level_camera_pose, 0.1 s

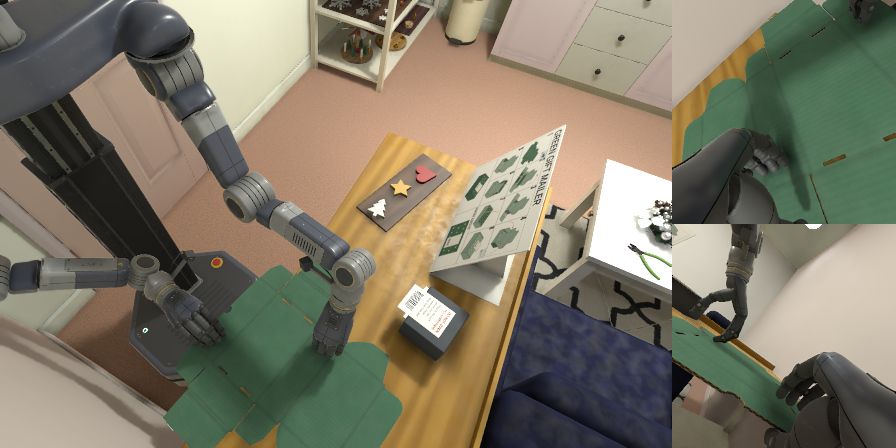R -255 923 280, 60 64 -48, 51 -76 -40, 33, tips 15 23 124, 21 71 126, 4 71 125, -12 71 122, -28 74 109. L 18 907 286, 12 97 21, 46 -24 86, 60, tips 15 -8 124, 21 -83 125, 4 -85 125, -12 -86 122, -28 -88 109. Base. Camera 933, 3 84 54, 100 -3 0
R436731320560564452551424460033t500500500i500500500m500500500r500500500l500500500 L505727322512597521546476586060t500500500i500500500m500500500r500500500l500500500 B500500500

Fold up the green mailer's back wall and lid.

R436730320560564453551424460033 L505729322513597523545474585063i500496500m500499500
